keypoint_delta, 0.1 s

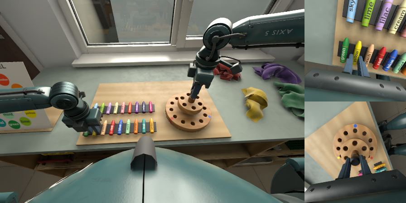R 165 315 325, -1 100 1, -23 0 -97, 27. L -240 436 222, 1 100 0, 100 -1 6, 15. Base. Head -3 49. Camera 467, 0 75 66, 100 0 0

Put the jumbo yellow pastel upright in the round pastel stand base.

R501500500497500486502500510 L501500500493500500503500500 B500500500
